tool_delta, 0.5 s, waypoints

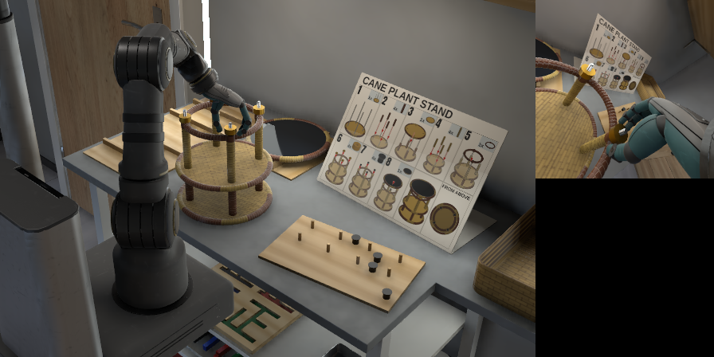R -78 758 1405, 0 100 0, 99 0 -13, 35, tips 13 15 104, 19 63 105, 4 61 105. Base. Camera 1005, 0 53 84, 100 -1 0

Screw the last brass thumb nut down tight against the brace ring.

R499498501500500366499t500501500i499500501m500501500 B500500500
